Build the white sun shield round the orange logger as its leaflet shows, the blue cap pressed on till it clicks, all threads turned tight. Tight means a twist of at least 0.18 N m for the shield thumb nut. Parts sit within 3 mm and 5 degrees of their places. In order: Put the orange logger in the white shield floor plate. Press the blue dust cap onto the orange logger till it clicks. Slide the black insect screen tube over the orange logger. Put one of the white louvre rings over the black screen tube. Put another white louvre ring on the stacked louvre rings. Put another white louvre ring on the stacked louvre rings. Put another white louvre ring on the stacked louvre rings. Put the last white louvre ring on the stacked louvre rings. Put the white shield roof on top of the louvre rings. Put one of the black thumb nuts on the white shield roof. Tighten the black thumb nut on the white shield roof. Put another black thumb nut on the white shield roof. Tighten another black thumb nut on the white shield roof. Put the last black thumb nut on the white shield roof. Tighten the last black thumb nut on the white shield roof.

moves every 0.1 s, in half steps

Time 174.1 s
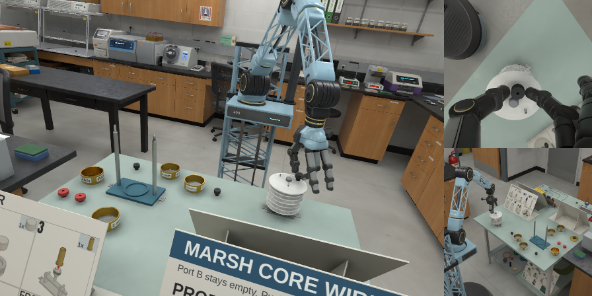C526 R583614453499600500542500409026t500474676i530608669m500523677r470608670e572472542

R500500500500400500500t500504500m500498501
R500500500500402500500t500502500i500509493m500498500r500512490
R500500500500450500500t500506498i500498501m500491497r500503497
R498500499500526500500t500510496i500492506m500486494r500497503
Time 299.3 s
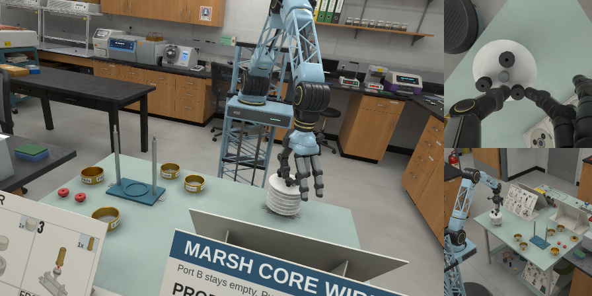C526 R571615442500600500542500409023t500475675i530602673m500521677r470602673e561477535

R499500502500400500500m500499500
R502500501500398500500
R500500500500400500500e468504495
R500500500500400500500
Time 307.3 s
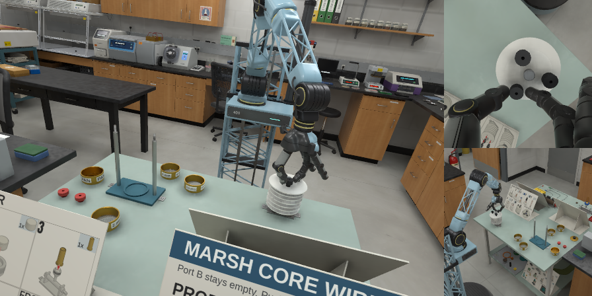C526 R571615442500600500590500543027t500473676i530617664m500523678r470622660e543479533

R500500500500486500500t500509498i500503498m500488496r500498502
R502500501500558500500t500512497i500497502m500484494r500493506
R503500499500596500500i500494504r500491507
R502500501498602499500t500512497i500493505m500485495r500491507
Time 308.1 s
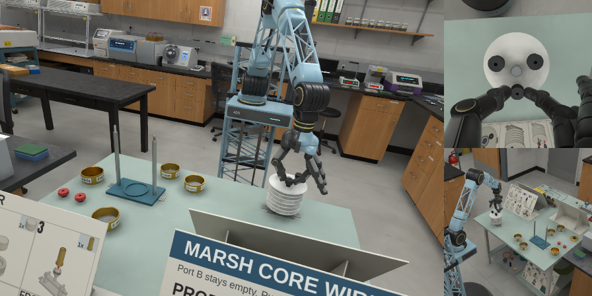C526 R571615442500600500589500454020t500476675i530606671m500520677r470609670e554477534

R499500502500600500500t500506498i500497502m500491497
R499500502500600500500t500501500i500503498m500498500r500503498e548498505
R499500502500582500500t500499500i500505497m500499500
R499500502500514500500t500498500m500499500
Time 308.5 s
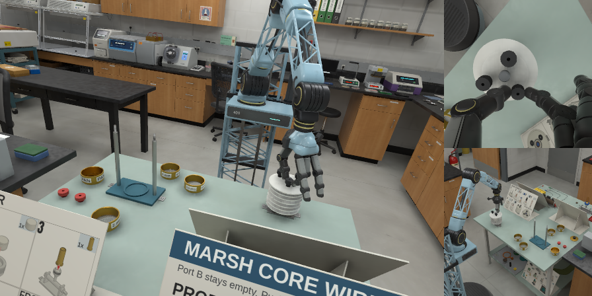C526 R571615442500600500541500409022t500476676i530605671m500521678r470608670e562477535

R497500501500442500500m500500499
R497500501500404500500t500498500i500501499m500500499
R502500501500398500500
R502500501500398500500
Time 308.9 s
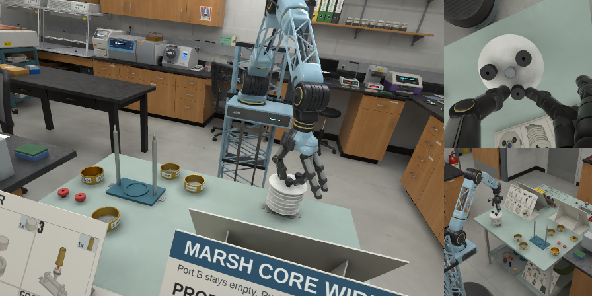C526 R571615442500600500581500441025t500474676i530607670m500522677r470610669e556477534

R498500499500400500500
R497500501500400500500i500501499m500501500r500501499
R500500500500400500500
R500500500500400500500t500502500i500518487m500500501r500515488
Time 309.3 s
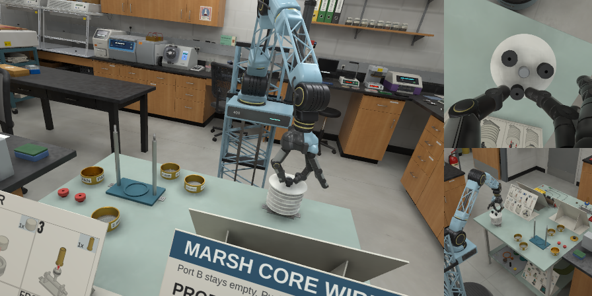C526 R571615442500600500600500509026t500474676i530607669m500522677r470608670e547478533

R500498500500400500500t500501500m500501501
R500498500500418500500t500504499i500511492m500495499r500513489
R502500501500488500500t500508497i500498502m500489496r500501499
R502502501500558500500t500511496i500492507m500484494r500493505
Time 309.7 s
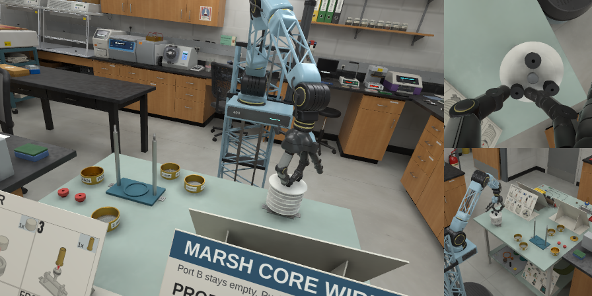C526 R571615442500600500584500554022t500475675i530623659m500520677r470622659e541479533

R502500501500596500500i500491507m500487495r500492506
R500500500500602500500t500511497i500491507m500487496r500492506
R500500500500602500500i500493505r500492505
R500498500500602500500i500493505r500492505e549492508
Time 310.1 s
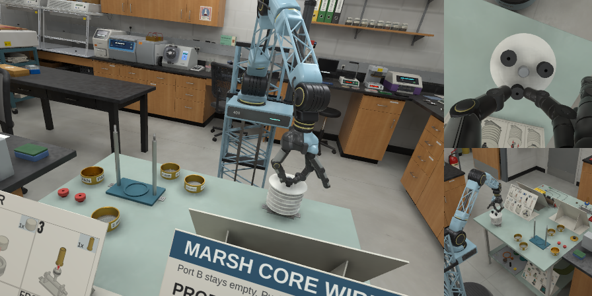C526 R571615442500600500599500489020t500476675i530612667m500519677r470612667e549478533

R500500500500602500500t500510497i500496503m500486495r500492505
R502500501500600500500i500496502r500492505
R499500502500600500500t500506498i500499501m500491497r500497502
R499500502500600500500t500501500i500501499m500498500r500503498
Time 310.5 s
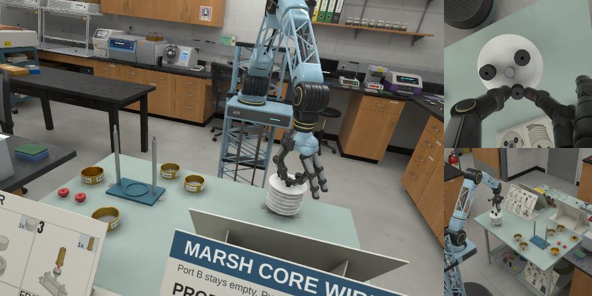C526 R571615442500600500567500426020t500477675i530607671m500520677r470603672e558477535

R499500502500582500500t500499500i500503498m500501500r500505497
R499500502499512502500
R499500502499442502500t500499500
R499500502500406500500t500499500m500500499r500501499
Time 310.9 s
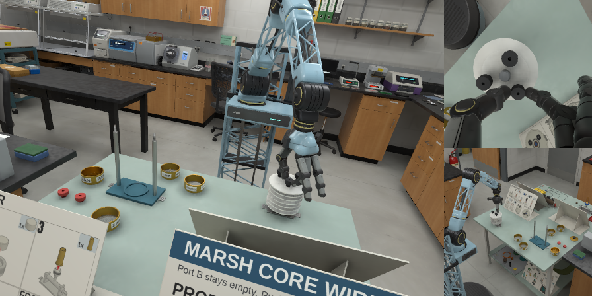C526 R571615442500600500556500417024t500476675i530609669m500522677r470608669e560477535

R500500500502400501500
R500500500500398500500
R500500500500400500500m500499500
R499500502500400500500
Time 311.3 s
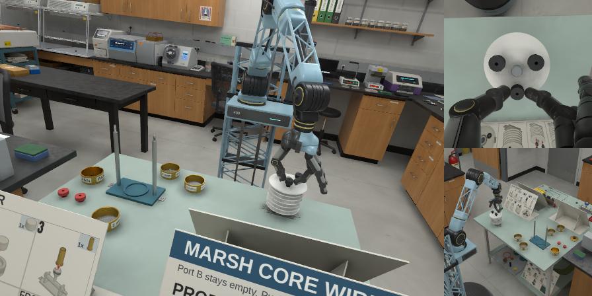C526 R571615442500600500596500474024t500474675i530609669m500522677r470609669e552477534

R500500500500400500500
R500500500500400500500t500499500i500515488m500500501r500516488
R500500500500400500500t500501500m500501501
R500500500500418500500t500505499i500509493m500494499r500510493e473506495
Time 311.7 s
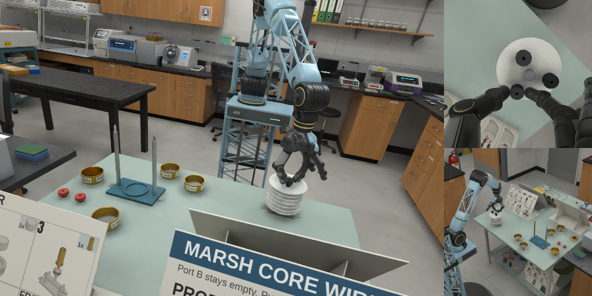C526 R571615442500600500590500543025t500474676i530620661m500522678r470620661e543479533

R500500500500488500500t500509497i500496503m500487495r500496504
R503500499500558500500t500511496i500492506m500485494r500492506
R503500499500596500500i500492506m500487495r500492506
R502498501500602500500t500512497i500492506m500486496r500492506
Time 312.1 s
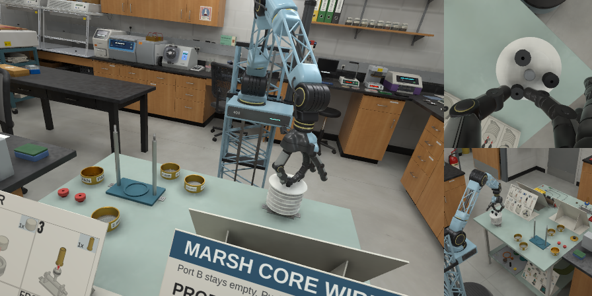C526 R571615442500600500594500533020t500475675i530616664m500519676r470616664e546478533

R500498500500602500500i500492505r500492505
R500498500500600500500t500511497i500492505m500486495r500492505
R500500500500600500500i500492505r500492505
R500500500500600500500i500492505r500492505
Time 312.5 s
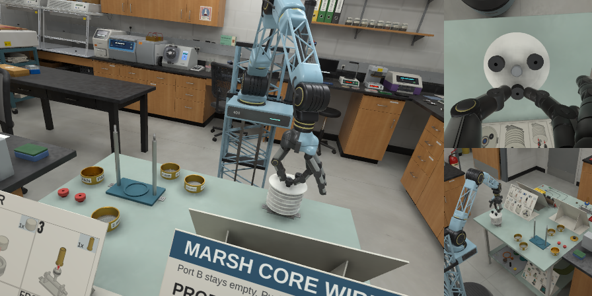C526 R571615442500600500589500454020t500476675i530606671m500519677r470606670e554477534

R500500500500600500500t500506498i500496502m500491497r500496502
R499500502500600500500t500501500i500503498m500498500r500503498
R499500502500592500500t500499500i500506496m500501500
R499500502500556500500i500505497r500505497
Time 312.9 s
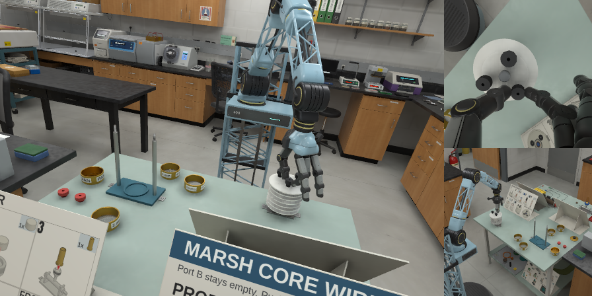C526 R571615442500600500539500408023t500476676i530605671m500522678r470605671e562477535

R499500502500520500500t500498500
R497500501t500498500m500500499
hold
hold
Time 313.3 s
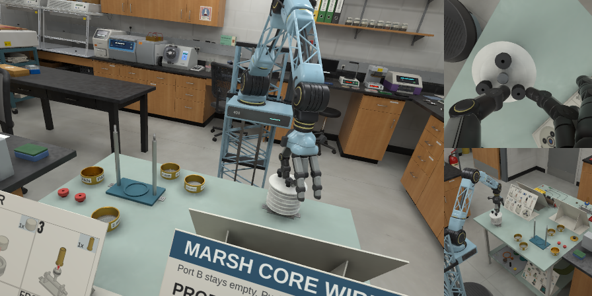C526 R571615442500600500531500405026t500474676i530607670m500523677r470607670e563477535

R500500500500476500500
R500500500500438500500
R500500500500410500500m500498500
R500500500500400500500m500499500
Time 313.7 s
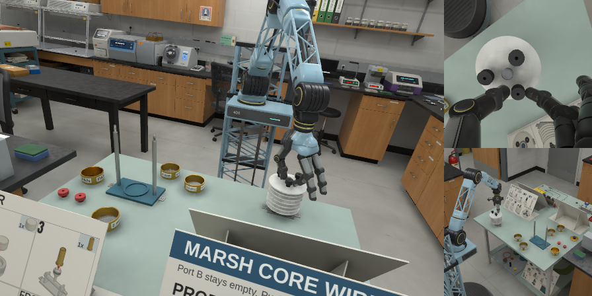C526 R571615442500600500569500428026t500474676i530607670m500523677r470607670e559477535

R500498500500398500500
R499498502500400500500e466502499
R499500502500400500500i500502499m500501500r500502499
R502500501500400500500i500506496r500506496
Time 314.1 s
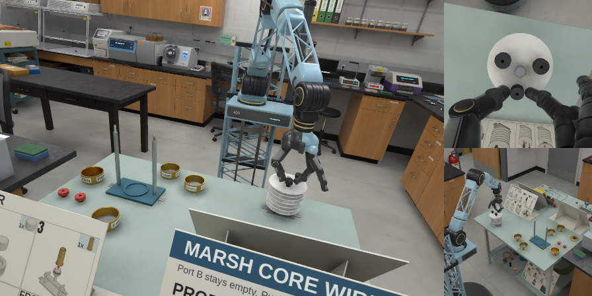C526 R571615442500600500600500491026t500474676i530608669m500523677r470608669e551477534

R500500500500400500500t500501500i500517487m500501501r500517487
R498500499500400500500t500500501i500516488m500497501
R500500500500402500500t500503499i500510492m500497499r500509493
R500500500500450500500t500507498i500498502m500491497r500498502
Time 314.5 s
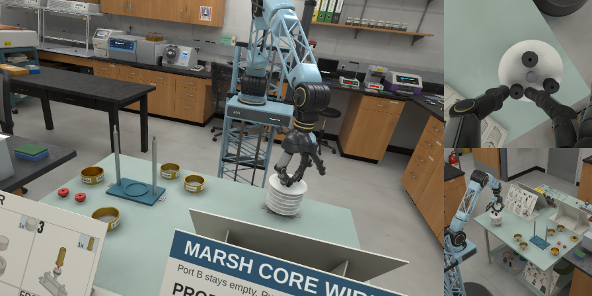C526 R571615442500600500583500556024t500474676i530623658m500521677r470623658e542479533

R500500500500526500500t500513496i500493506m500485494r500493506
R502500501500582500500i500492506m500485494r500492506
R502498501500600500500i500492506m500485495r500492506
R500498500498602499500t500511496i500492506r500492506
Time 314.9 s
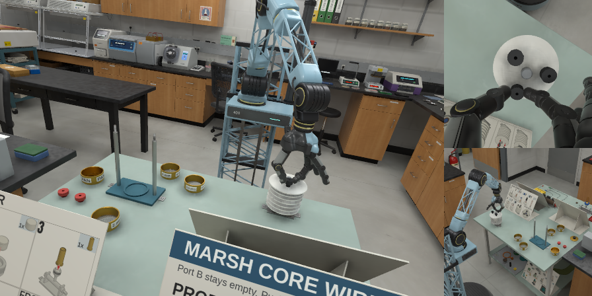C526 R571615442500600500600500507020t500476676i530614665m500519677r470614665e547478533

R500498500498602499500i500492505r500492505
R500498500500602500500i500492505r500492505
R500500500500600500500i500492505r500492505
R499500502500600500500t500509497i500493504m500487495r500493504
